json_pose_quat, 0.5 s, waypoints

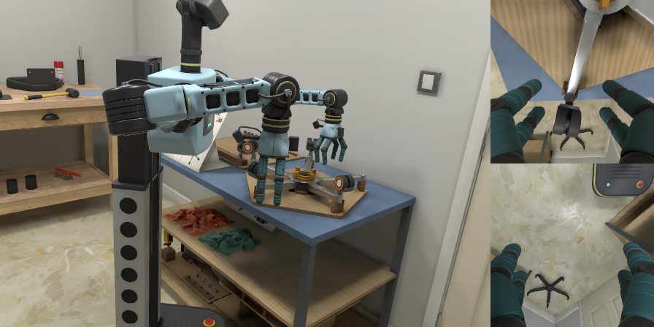R 324 -401 1059, 0 0 -100, 0 100 0, 112, tips 19 -66 131, 19 66 131, -19 66 131, -19 -66 131. L 538 213 961, 3 -4 -100, 75 67 0, 68, tips 18 42 131, 19 -42 131, -19 -42 131, -19 42 131. Base. Camera 317 -1283 1398, -6 95 -31, 99 8 7
{"right": {"position": [0.324, -0.401, 1.059], "rotation": [0.001, 0.000, -1.000, -0.001], "gripper": 0.112, "thumb": [0.019, -0.066, 0.131], "index": [0.019, 0.066, 0.131], "middle": [-0.019, 0.066, 0.131], "ring": [-0.019, -0.066, 0.131]}, "left": {"position": [0.538, 0.213, 0.961], "rotation": [0.024, 0.408, 0.912, -0.013], "gripper": 0.068, "thumb": [0.018, 0.042, 0.131], "index": [0.019, -0.042, 0.131], "middle": [-0.019, -0.042, 0.131], "ring": [-0.019, 0.042, 0.131]}, "base": [0.000, 0.000, 0.000]}

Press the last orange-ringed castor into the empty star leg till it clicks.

{"right": {"position": [0.323, -0.401, 1.059], "rotation": [0.001, 0.000, -1.000, 0.000]}, "left": {"position": [0.417, 0.378, 0.961], "rotation": [0.013, 0.127, 0.992, -0.006], "thumb": [0.018, 0.043, 0.131], "ring": [-0.019, 0.043, 0.131]}}
